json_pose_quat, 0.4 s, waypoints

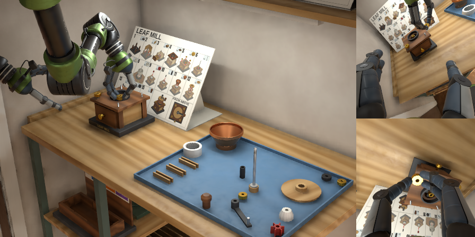R 496 32 153, -2 5 -100, -41 91 5, 15, tips 0 -15 144, 12 17 146, -12 18 146. L 307 135 211, 88 -10 -46, -37 -76 -54, 126, tips 0 75 145, 12 -74 147, -12 -74 147. Base. Camera -570 -1291 880, 64 63 -44, 69 -72 -3
{"right": {"position": [0.496, 0.032, 0.153], "rotation": [0.004, 0.211, -0.977, -0.024], "gripper": 0.015, "thumb": [0.000, -0.015, 0.144], "index": [0.012, 0.017, 0.146], "middle": [-0.012, 0.018, 0.146]}, "left": {"position": [0.307, 0.135, 0.211], "rotation": [0.139, -0.792, 0.319, -0.501], "gripper": 0.126, "thumb": [0.000, 0.075, 0.145], "index": [0.012, -0.074, 0.147], "middle": [-0.012, -0.074, 0.147]}, "base": [0.000, 0.000, 0.000]}

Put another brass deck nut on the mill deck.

{"right": {"position": [0.503, 0.053, 0.148], "rotation": [0.004, 0.233, -0.972, -0.029], "gripper": 0.000, "thumb": [0.000, -0.007, 0.141], "index": [0.012, 0.010, 0.143], "middle": [-0.012, 0.010, 0.144]}}
